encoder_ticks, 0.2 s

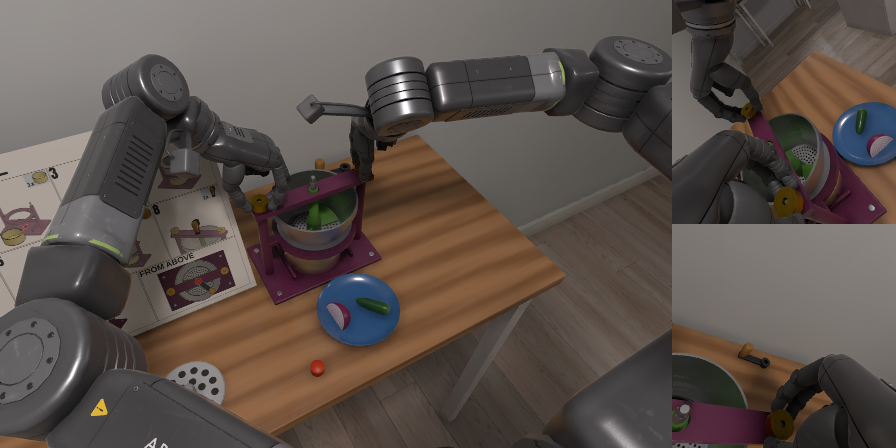R joints 95 13 -86 92 55 -101 98, 532 -16 186, 1 0 -100, 91 -41 1, 20, tips 15 29 124, 24 64 125, 6 64 125, -10 42 56, -22 42 51. L joints 87 37 -72 72 114 -84 -62, 533 163 187, 0 0 -100, 11 99 0, 20, tips 15 -29 124, 24 -63 125, 6 -64 125, -10 -43 56, -22 -42 51. Torso joints 270. Base. Camera 73 301 666, 57 -34 -75, -48 -87 2
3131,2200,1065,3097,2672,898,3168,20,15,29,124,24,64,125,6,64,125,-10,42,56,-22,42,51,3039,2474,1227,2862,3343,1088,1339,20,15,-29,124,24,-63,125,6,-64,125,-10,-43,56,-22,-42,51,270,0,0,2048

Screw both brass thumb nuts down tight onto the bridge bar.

3132,2199,1066,3092,2674,898,3164,5,19,46,119,23,59,123,6,57,122,-10,43,55,-21,42,51,3039,2472,1227,2858,3344,1086,1338,5,14,-43,120,23,-57,123,6,-56,122,-11,-43,56,-22,-42,51,270,0,0,2048
